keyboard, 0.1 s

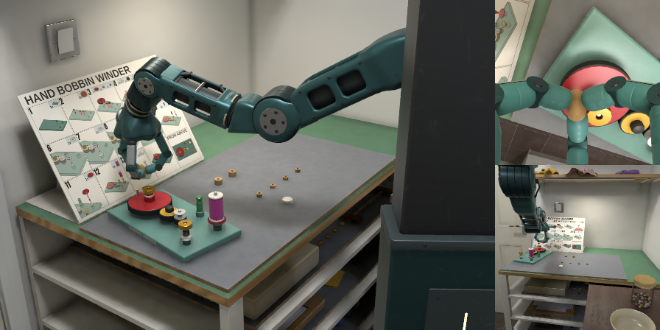R -240 575 1255, 1 100 0, 76 -1 -65, 11, tips 0 -14 135, 11 6 135, -12 7 135. Base. Camera 664, -1 40 91, 100 2 0

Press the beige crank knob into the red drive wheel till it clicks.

> a3 f3 s5 q1 x11
